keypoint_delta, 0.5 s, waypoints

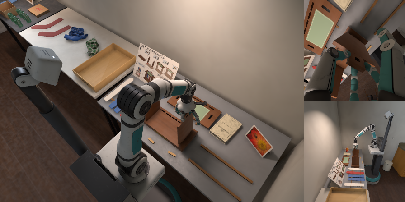R 104 1060 688, 0 100 0, -87 0 -49, 37, tips 0 -29 146, 89 -29 145, 18 27 147, -11 14 142, -100 -33 140. Base. Camera 1365, -7 79 60, 100 9 0

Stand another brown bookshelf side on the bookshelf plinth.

R505507495488501492514501507t500513494i500500500m494481492r500501500l500500500 B500500500
